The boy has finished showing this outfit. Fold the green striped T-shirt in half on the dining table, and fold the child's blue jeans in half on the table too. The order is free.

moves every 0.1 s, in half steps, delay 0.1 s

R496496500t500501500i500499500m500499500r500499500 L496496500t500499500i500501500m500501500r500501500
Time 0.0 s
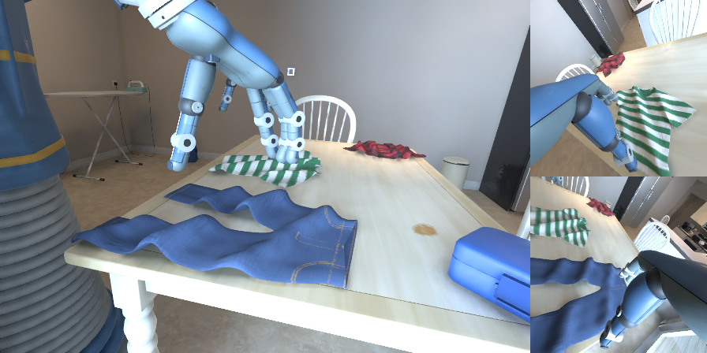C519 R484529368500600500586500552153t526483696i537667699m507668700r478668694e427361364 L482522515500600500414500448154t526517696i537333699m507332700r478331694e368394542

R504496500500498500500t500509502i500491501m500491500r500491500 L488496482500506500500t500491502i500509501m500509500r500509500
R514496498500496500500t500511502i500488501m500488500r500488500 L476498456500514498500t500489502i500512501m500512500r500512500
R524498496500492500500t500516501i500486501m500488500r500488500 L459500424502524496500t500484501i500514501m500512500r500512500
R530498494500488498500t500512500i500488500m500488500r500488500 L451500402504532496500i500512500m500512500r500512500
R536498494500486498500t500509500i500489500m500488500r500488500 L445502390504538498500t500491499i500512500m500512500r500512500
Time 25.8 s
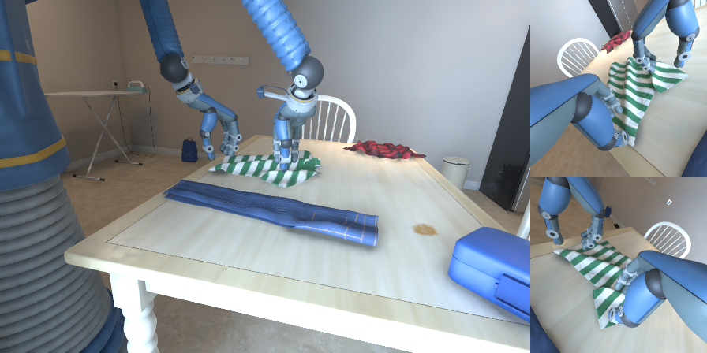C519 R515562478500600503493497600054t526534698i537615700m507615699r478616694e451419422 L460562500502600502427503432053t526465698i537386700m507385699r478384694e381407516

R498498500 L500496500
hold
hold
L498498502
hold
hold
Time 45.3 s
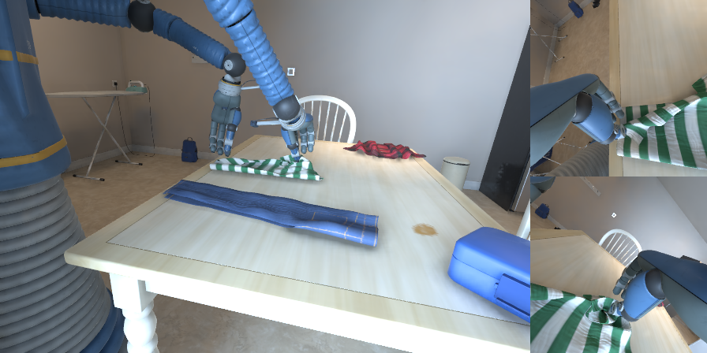C519 R533562527526590536522458588022t526550698i537598700m507598700r478598694e453438423 L462561523495590458529461413020t526448698i537402700m507402699r478401694e377443550

R471454430 L521454436
R469478428 L525476432
R473488440 L524486444
R480494466 L512492468
R486496486 L502494488
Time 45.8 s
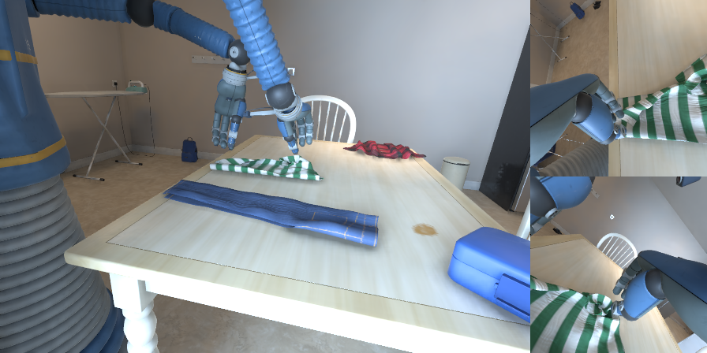C519 R529556514527589537522457588020t526552698i537598700m507598700r478598694e455425414 L468555510493591458529462412020t526448698i537402700m507403699r478401694e382442539

hold
hold
hold
hold
hold
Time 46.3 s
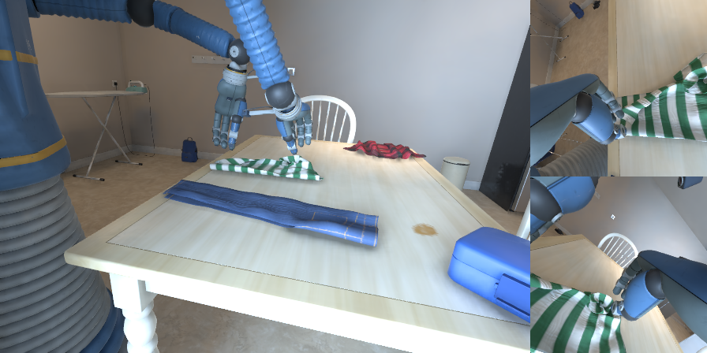C519 R528556514526590536522458588020t526552698i537598700m507598700r478598694e455425414 L468555510494591458529461412020t526448698i537402700m507403699r478401694e381442540

R496496498
R496496498 L498496498
hold
hold
hold
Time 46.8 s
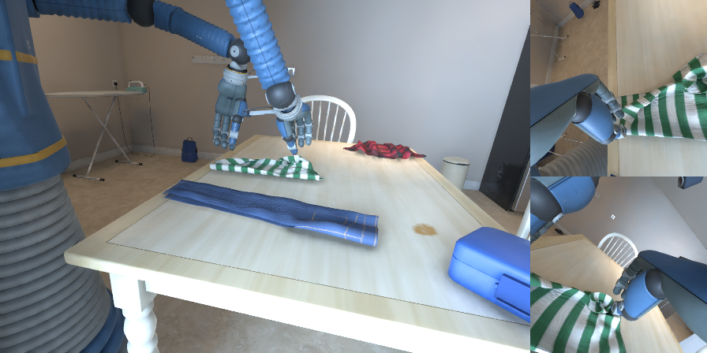C519 R528556513526590536522458588020t526552698i537598700m507598700r478598694e455425414 L468555510494591458529461412020t526448698i537402700m507403699r478401694e382442539

R496506502494498500500 L488496504
R498514504486496500500 L482494506
R498520508478492500500 L478494508
R500520510474492500500 L478494508
R500520506470492500500 L478494508
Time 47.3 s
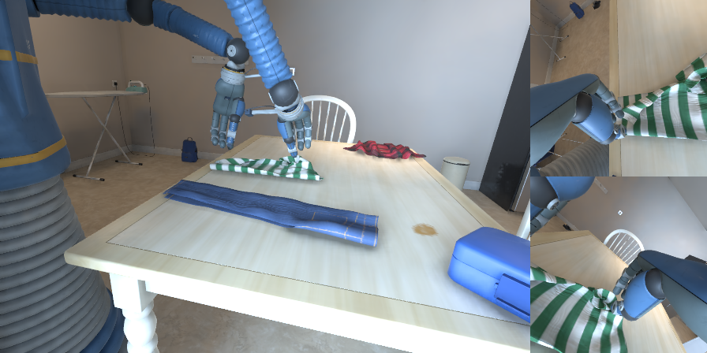C519 R529560514523594526518469593020t526552698i537598700m507598700r478598694e453426420 L465555511494591458529461412020t526448698i537402700m507403699r478401694e380440543

R500522506470492500500 L478492506
R500522506472492498500 L478492506
R498524506476492498500 L480492506
R496530504484496498500 L486494504
R494534502492498498500 L492496502
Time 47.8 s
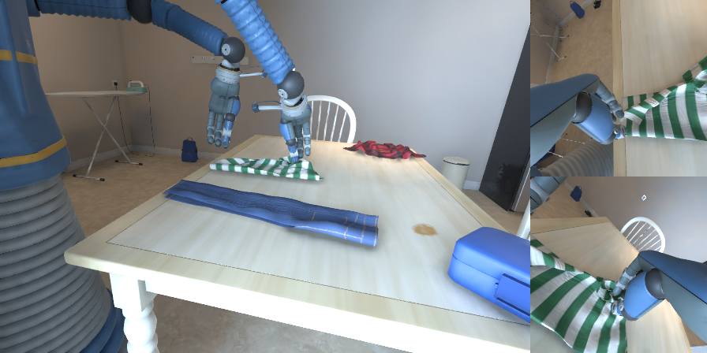C519 R529567514521597508512489599020t526552698i537598700m507598700r478598694e446431435 L461554512495591458529461412020t526448698i537402700m507403699r478401694e378438547

R496534498496500498500
R496528498t500497500i500503500m501503500r500503500
R496516502
R496504504t500496500i500504500m500504500r500504500
R496496506498500498500t501495500i500506500m500503500r500504500
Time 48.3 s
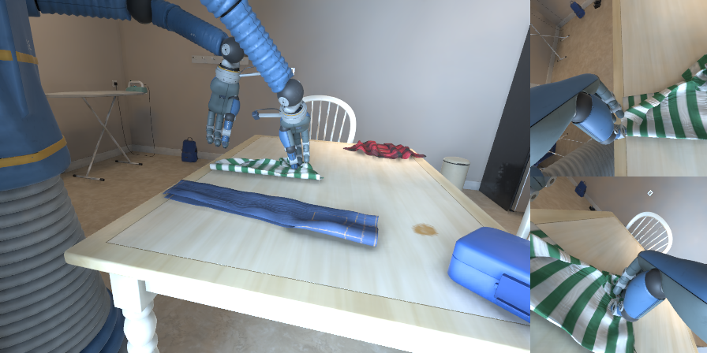C519 R529573515521597506511491599025t526549698i537599699m507601700r478601694e446437436 L461554512494591458529461412020t526448698i537402700m507403699r478401694e378438547

R496498506t501495500i500506500m500503500
R496498506496500500500t501493500i500508500m500504500r500504500
R496498506t501494500i500507501m500504500r500504500
R496498506t501492500i500508501m500505500r500505500
R496498504t501492500i500507500m500505500r500505500
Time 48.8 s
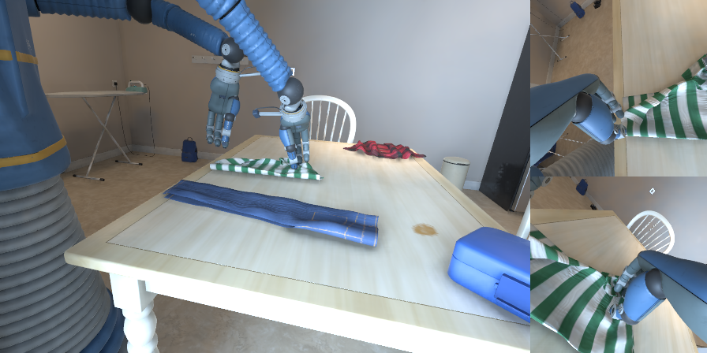C519 R529573517521598504511494599040t526541698i537609700m507606700r478608694e444438439 L461554512494591458529461412020t526448698i537402700m507403699r478401694e378438547

R498496504498502498500t501492500i500507500m500506500r500504500
R498498504t501491500i500507500m500507500r500505500
R496498506t501492500i500506500m500508500r500504500
R496498504500500500500t501491500i500507500m500510500r500506500
R496496504r500504500
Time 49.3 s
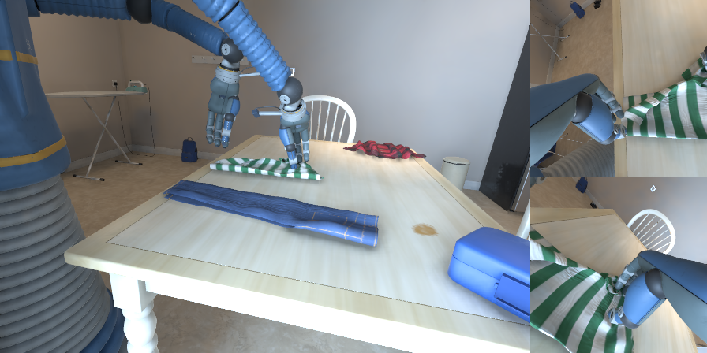C519 R530573518521598503512495599060t527532697i537619700m507616699r478615694e443440441 L461554512494591458529461412020t526448698i537402700m507403699r478401694e378438547

R496496504498500500500t501491501i500503500m500509500r500505500
R496496506i500499500
R496496506t500492501i500501500m500507501r500505500
R496498504
R496498504t500494500i500505500m500506500r500505500
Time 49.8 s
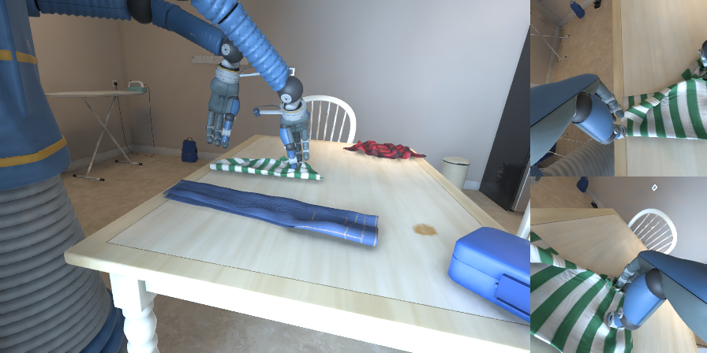C519 R530573520521598502512496599075t527523698i537621700m507627700r478622694e442441442 L461554512494591458529461412020t526448698i537402700m507403699r478401694e378438547

R498498504i500505500m500504500
R498496504t500494500i500508500m500505500r500505500
R496496502
R496496502500500500500t500494500i500508500m500504500r500505500
R496496504i500506500
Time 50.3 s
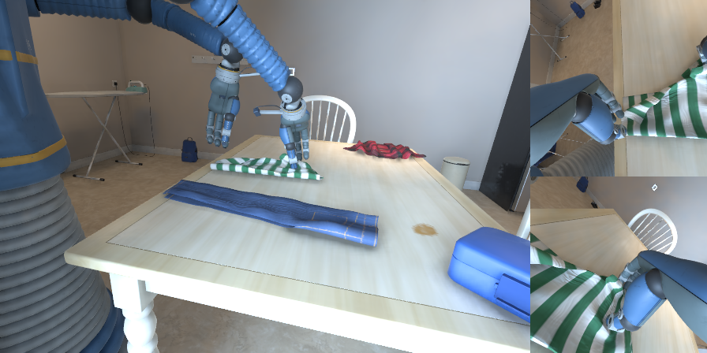C519 R530573521521598502512496599088t526517698i537630700m507633700r478628694e441443443 L461554512494591458529461412020t526448698i537402700m507403699r478401694e378438547

R496496504t500494499i500508500m500504500r500505500
R496496506500500498500
R496496504t501494500r500505500
R496496504i500499500m500499500r500504500
R498494504t501495500i500501500m500502500r500506500
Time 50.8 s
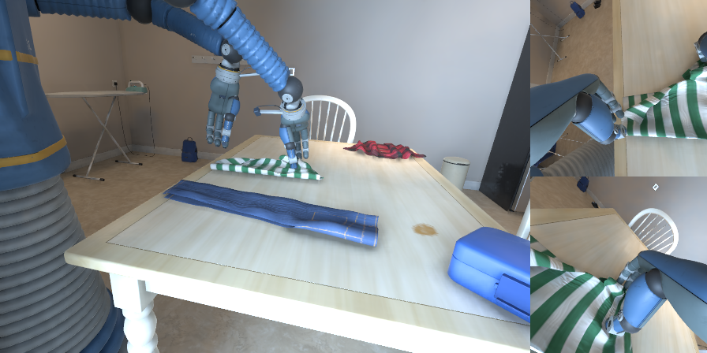C519 R530573523521598501512496599101t526510698i537638700m507637700r478635694e440445444 L461554512494591458529461412020t526448698i537402700m507403699r478401694e378438547

R498496504500500500500
R496496504t501495500i500504500m500505500r500505500
R496496502m500503500
R496494504t500498500
hold
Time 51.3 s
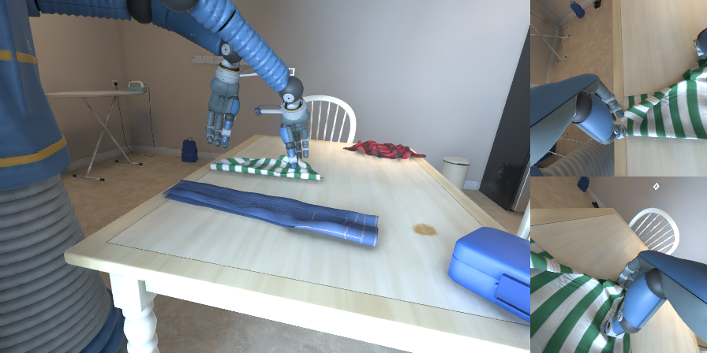C519 R530573525520598501512497599110t527504698i537641700m507641699r478641694e440447445 L461554512494591458529461412020t526448698i537402700m507403699r478401694e378438547

Rt500501500
Rt500502500
Rt500503501
Rt500504501
hold
Rt500504500
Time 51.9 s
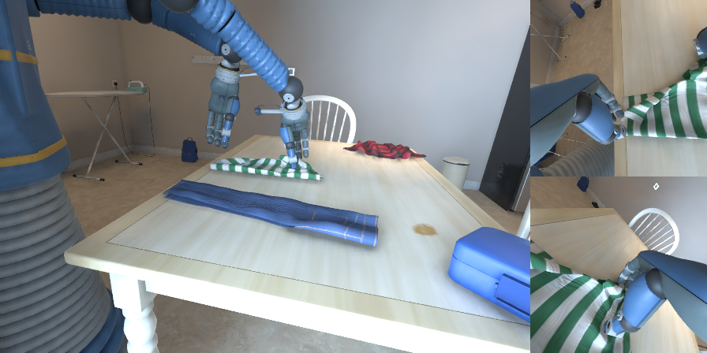C519 R530573525521598501512497599108t527507698i537641700m507641699r478641694e440447445 L461554512494591458529461412020t526448698i537402700m507403699r478401694e378438547

hold
L496496502
Rt499502500
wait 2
R496468492t500497500i500504500m500504500r500504500
R496442482t500488500i500512500m500512500r500512500
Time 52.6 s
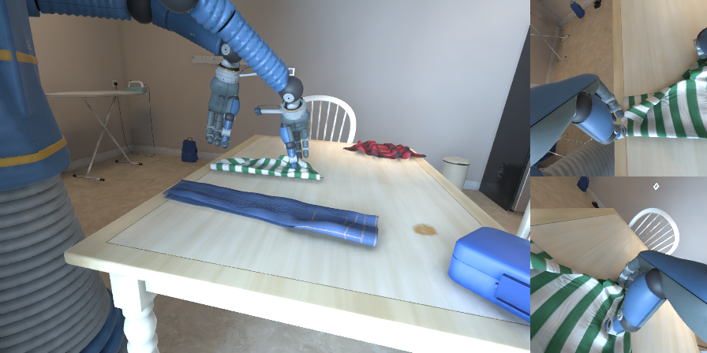C519 R530573525521598501512497599106t526509698i537641700m507641699r478642694e439446445 L461554513494591458529461412020t526448698i537402700m507403699r478401694e378438547

R500410464500502500500t500486500e508430486
R500398440500504506500t501491500 L496496500
R503396418500506510500
R503404404500506514500m500501500 L498498498502500498500
R503416394498508516500 L506498492510500498500
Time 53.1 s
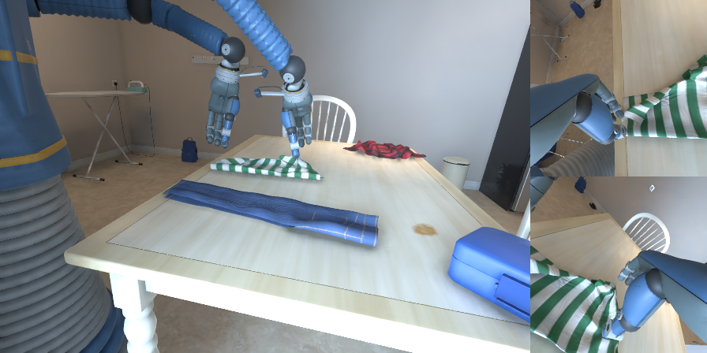C519 R530554514519598501514496599130t527496698i537653700m507652699r478653694e441420439 L461554513494590458529461412020t526448698i537402700m507403699r478401694e378438547

R501426388498508516500 L512500486520500498500
R499432382498508516500 L518502480530502496500
R497440380498506516500e516464452 L520506478536502496500
R495446378498506516500e518470450 L520512476538504496500
R493452378496506514500e518474450 L518518476538504496500
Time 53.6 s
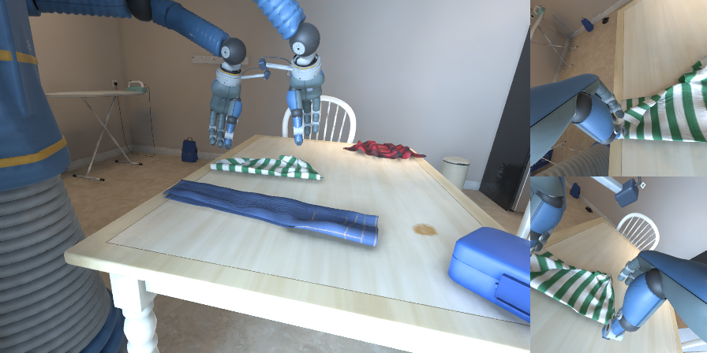C519 R530538489509600501520497598130t527496698i537653700m507653700r478653694e443402426 L465555510495597476527478406020t526448698i537402700m507403699r478401694e384439531

R491460382496506512500e514478454 L518522478536504494500
R489468394498504510500e514488460 L516524482532502494500
R489478412498504508500e514498470 L514524484526502494500
R491484432498502508500e514508478 L510524488520502494500
R494490460 L506516492512502496500
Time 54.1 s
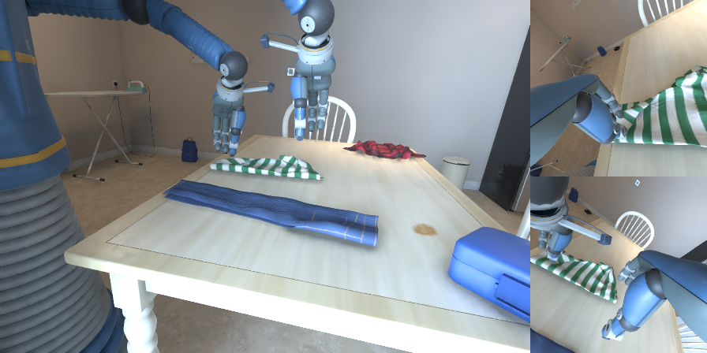C519 R528531464502600502524498597130t527496698i537653700m507653700r478653694e444393414 L470561507497600501525501403020t526448698i537402700m507403699r478401694e389447511

L500506498
R496494496
hold
hold
hold
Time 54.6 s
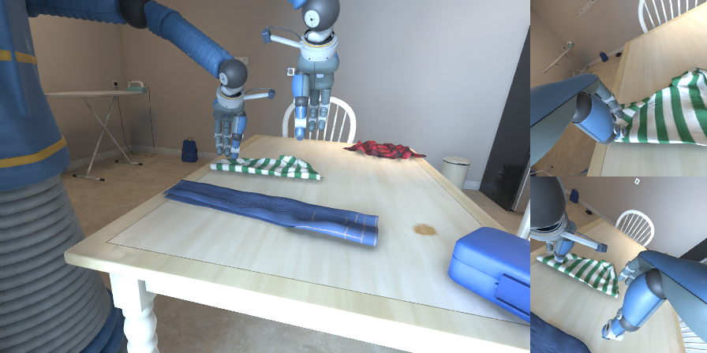C519 R527531461500600501523500597130t527496698i537653700m507653700r478653694e444393414 L471563506499600504524505403020t526448698i537402700m507403699r478401694e389448509

L496496500
R498496502
hold
R498496502
hold
hold
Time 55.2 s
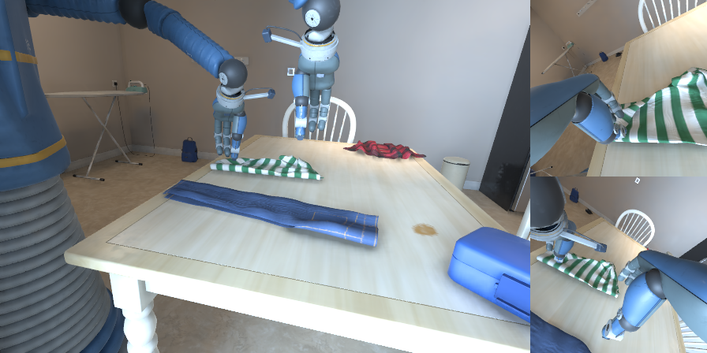C519 R528531461500600500524500597130t527496698i537653700m507653700r478653694e444393414 L471563506499600504524504403020t526448698i537402700m507403699r478401694e389448509

L496512502
L494528506
L494540506e496564486
L494538504e496566486
L494530502e496558484
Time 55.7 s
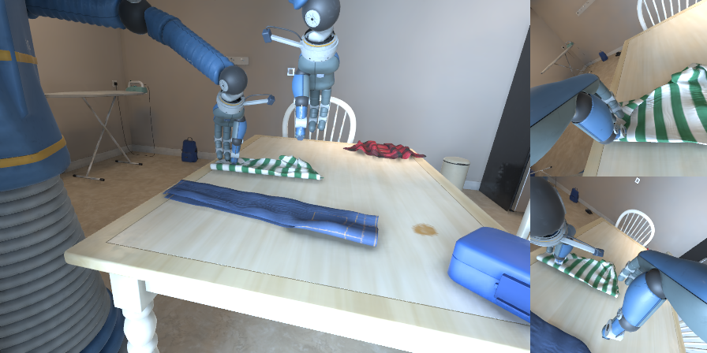C519 R528531461500600500524500597130t527496698i537653700m507653700r478653694e444393414 L471570507498600504524504403020t526448698i537402700m507403699r478401694e388455509

L494522502t500503500i500497500m500497500r500497500e496548484
L494510504
L494504506t500505500i500497500m500496500r500497500
L494500506t501506500i500496500m500495501r500497500
L494500508498500498500t501506500i500495500m499494501r500497500
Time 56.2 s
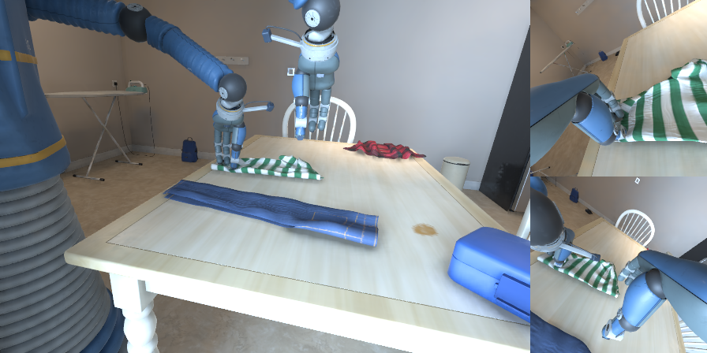C519 R528531461500600500524500597130t527496698i537653700m507653700r478653694e444393414 L471573508499600504524505403026t526452698i537399700m507399699r478398694e388459510

L494500508t501508500i500493500m499492501r500496500
L494498508t501508500i500493499m499492500r500496500
L494498506t501509500i500491499m500491500r500495500
L494498508t501509501i500491500m500491501r500495500
L494498508498500500500t501509501i500492501m501491501r500495500
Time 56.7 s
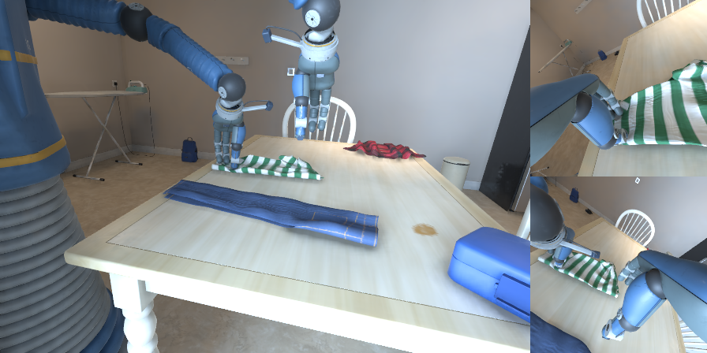C519 R528531461500600500524500597130t527496698i537653700m507653700r478653694e444393414 L470573509499600504524504403047t526461697i537388699m507389699r478391694e388458512

L494498508t501510501i500492501m501490501r500494500
L492498508t501508500
L492498506t501509500i500494500m500492501r500495500
L494498506
L494498506t501507500i500494500m499493500r500495500
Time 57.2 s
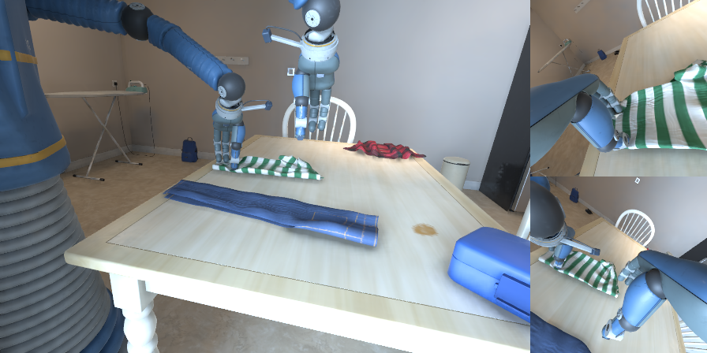C519 R528531461500600500524500597130t527496698i537653700m507653700r478653694e444393414 L470573511499600503524503403066t527472698i537379700m507379700r478383694e387457514

L494498508i500496500
L494498508t500503500i500496500r499500500
L494498508t500499500i500499500m500499500r500501500
L494498508t500501500r500494500
L494498508
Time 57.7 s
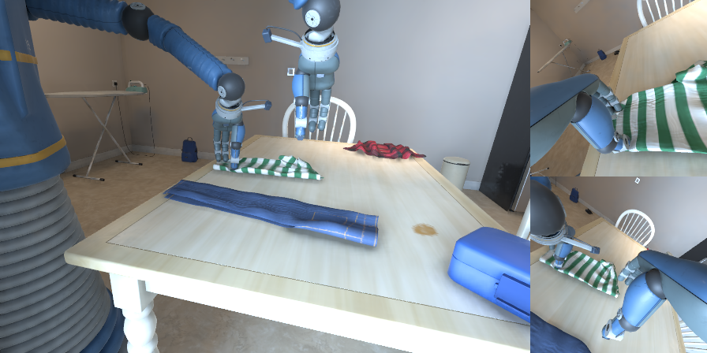C519 R528531461500600500524500597130t527496698i537653700m507653700r478653694e444393414 L469573513499600503524503403073t527475698i537375700m507375699r478380694e387456516

L494498508t500504500i500497500m500497500r500492500
L494496508498500498500i500496500
L494496508t500505500i500494500m500495500r500496500
L494496508t500505500i499494500m501495500r500496500
L494498506t500506500i499494500m501494500r500496500
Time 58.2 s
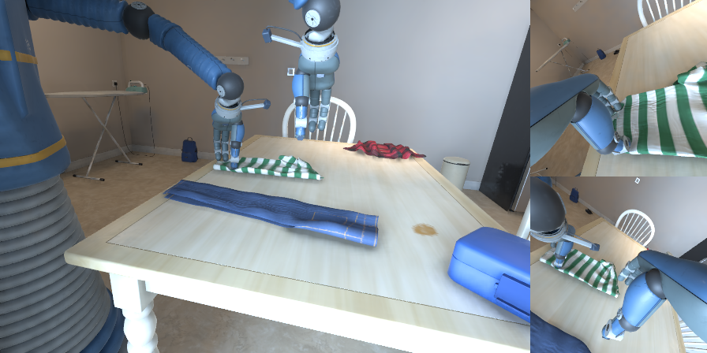C519 R528531461500600500524500597130t527496698i537653700m507653700r478653694e444393414 L469573514500600502524502403084t526480698i537370700m507370699r478371694e387455519

L494498506t500506500i499494500r500496500
L494498508t500507500i500494500m500496500r500496500
L494496508t500507500i500494500m499497500r500495500
L494496508t500507500i500493500m499495501r500495500
L494496508t500506500i501494500m499495501r500495500
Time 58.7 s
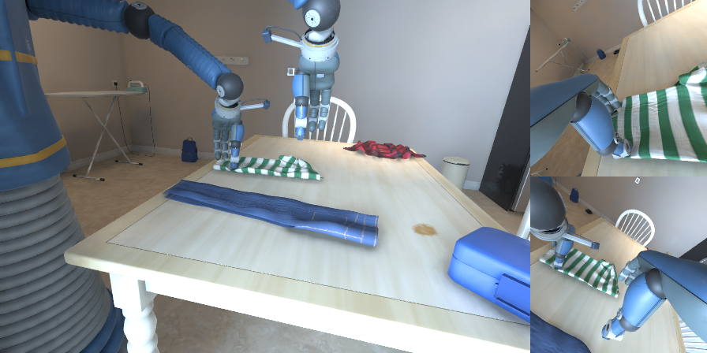C519 R528531461500600500524500597130t527496698i537653700m507653700r478653694e444393414 L468573516500600502524502403101t526489698i536361700m507364699r478364694e387455520

L494498508t501507500i501493500m500494500r500495500
L496496508i501497500r500496500
L496496506t501507500i500497500m500495500r500495500
L494496506i500501500m500497500
L494498508t500506500i500499500m500496500r500495500
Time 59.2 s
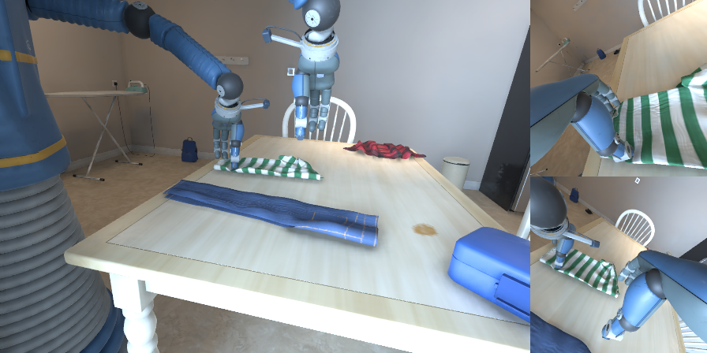C519 R528531461500600500524500597130t527496698i537653700m507653700r478653694e444393414 L468573517500600502524502403117t527498698i537355700m507356700r478357694e386454521

L494498508
L494496508t500504500i500496500m500495500r500495500
L494496506
L494496508
Lt500499500
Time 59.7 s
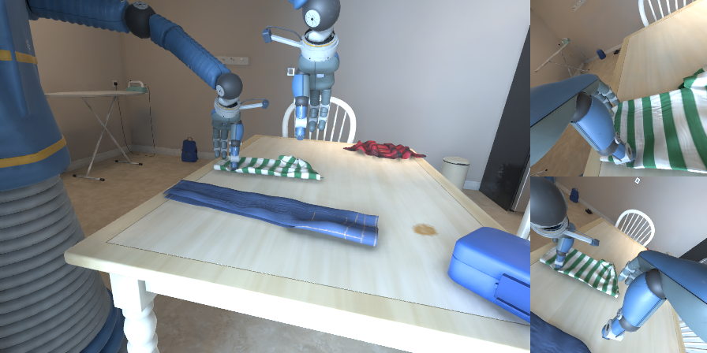C519 R528531461500600500524500597130t527496698i537653700m507653700r478653694e444393414 L468573519500600502524502403126t527504698i537352700m507351700r478351694e386454523

Lt500496501i500503500m500501500r500506500
Lt500489502i500506501m500503500
Lt500497500i500501500m500501500r500502500
Lt500494500i500502500m500502500r500502500
Lt500491500i500504500m500503500
L496490502t500491501
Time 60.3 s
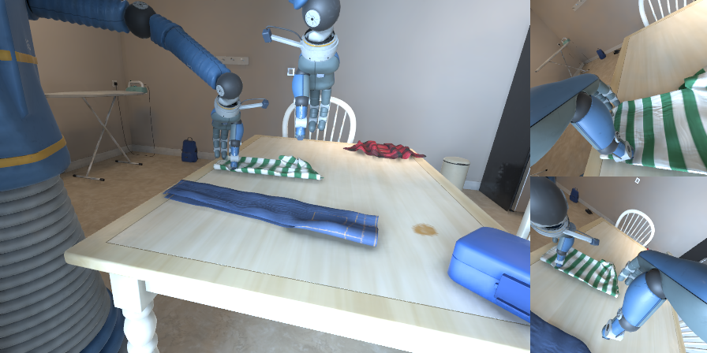C519 R528531461500600500524500597130t527496698i537653700m507653700r478653694e444393414 L468573519500600502524502403116t527497699i537355700m507353700r478356694e386454523

L494470502t500502501i500496501m500496500r500494500
L490442504t500517500i500489502m500486500r500486500
L480416510t500521498i500479499m500482500r500484500
L466402518498506502500t500516498r500486500
L452400526498518502500r500491500
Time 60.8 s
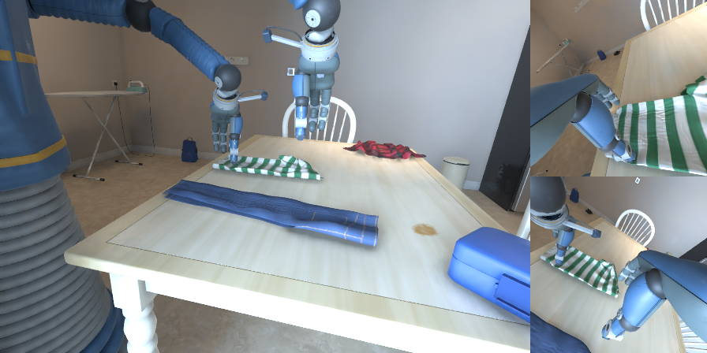C519 R528531461500600500523500597130t527496698i537653700m507653700r478653694e444393414 L466563521501600502524502403142t527509698i537341701m507340700r478342694e385442530

L440406532496530504500
L432416537498538504500
L426422541498538504500
L420428545498538504500
L418434547498534506500
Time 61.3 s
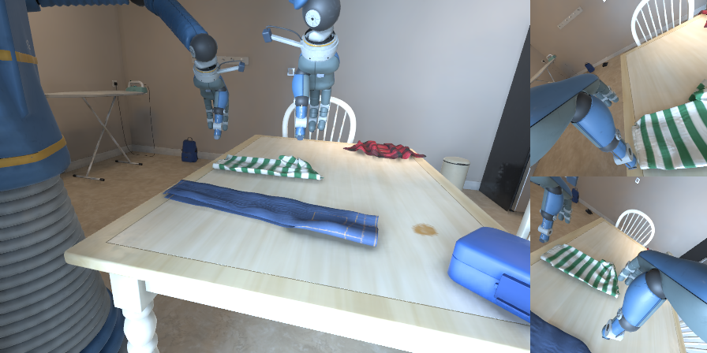C519 R528531461500600500523500597130t527496698i537653700m507653700r478653694e444393414 L452543528502600501497501400151t527514697i537337699m507337700r478335694e372417553

L420444545498528506500
L428454541498522506500
L440466534500514504500
L452474526500508504500
L472486514
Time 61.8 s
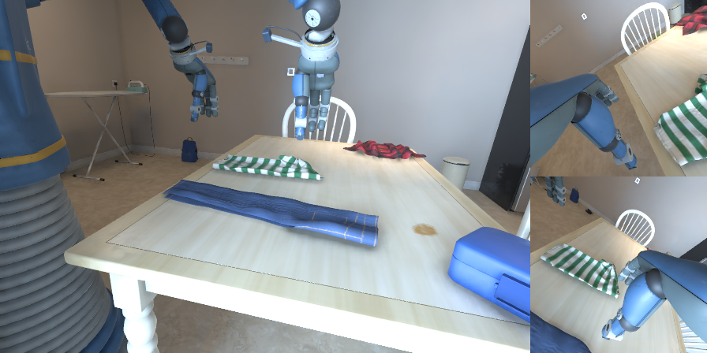C519 R528531461500600500523500597130t527496698i537653700m507653700r478653694e444394414 L436532537502600500477501403151t527514697i537337699m507337700r478335694e357405567

L488492506500500504500
hold
hold
hold
hold
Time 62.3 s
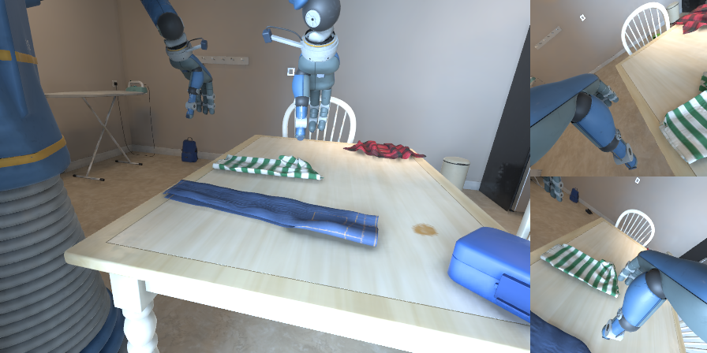C519 R528531461500600500524500597130t527496698i537653700m507653700r478653694e444394414 L434531539500600500476500403151t527514697i537337699m507337700r478335694e356404567

hold
R496494500 L496498500
hold
hold
R496496500
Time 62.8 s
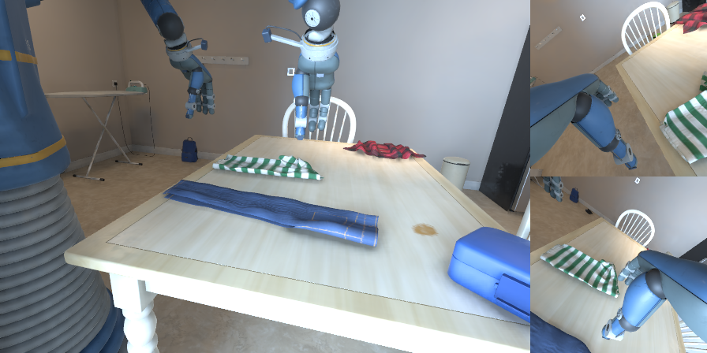C519 R528531461500600500524500597130t527496698i537653700m507653700r478653694e444393414 L434531539500600500476500403151t527514697i537337699m507337700r478335694e356404567

hold
hold
hold
hold
hold
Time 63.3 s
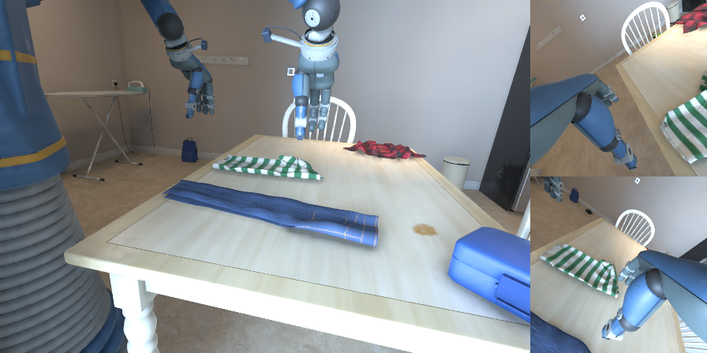C519 R528531461500600500524500597130t527496698i537653700m507653700r478653694e444393414 L434531538500600500476500403151t527514697i537337699m507337700r478335694e356404567

done
